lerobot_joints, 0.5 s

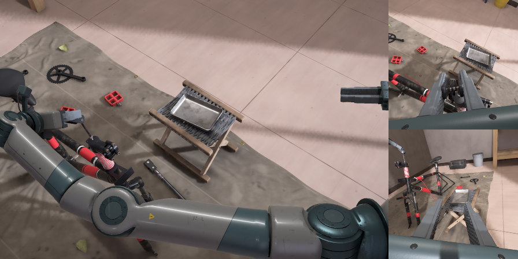R joints 25 23 -13 101 -94 66 -28, 649 -87 586, 33 91 -26, 85 -41 -33, 45. L joints 66 79 -46 37 117 -83 -49, 561 818 703, 65 -36 -67, -21 -93 29, 28. Torso joints 343. Camera -166 537 1596, 58 -7 -81, -11 -99 1
{"right_j1.pos": 25.1, "right_j2.pos": 23.2, "right_j3.pos": -13.0, "right_j4.pos": 100.9, "right_j5.pos": -94.1, "right_j6.pos": 66.3, "right_j7.pos": -28.2, "right_grip.pos": 35, "left_j1.pos": 65.6, "left_j2.pos": 78.5, "left_j3.pos": -46.0, "left_j4.pos": 37.1, "left_j5.pos": 116.8, "left_j6.pos": -83.3, "left_j7.pos": -49.2, "left_grip.pos": 22, "t1.pos": 342.8}

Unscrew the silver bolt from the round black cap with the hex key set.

{"right_j1.pos": 25.1, "right_j2.pos": 23.2, "right_j3.pos": -13.0, "right_j4.pos": 100.9, "right_j5.pos": -94.1, "right_j6.pos": 66.3, "right_j7.pos": -28.2, "right_grip.pos": 35, "left_j1.pos": 64.1, "left_j2.pos": 79.1, "left_j3.pos": -45.9, "left_j4.pos": 38.1, "left_j5.pos": 118.0, "left_j6.pos": -82.5, "left_j7.pos": -49.1, "left_grip.pos": 0, "t1.pos": 342.8}
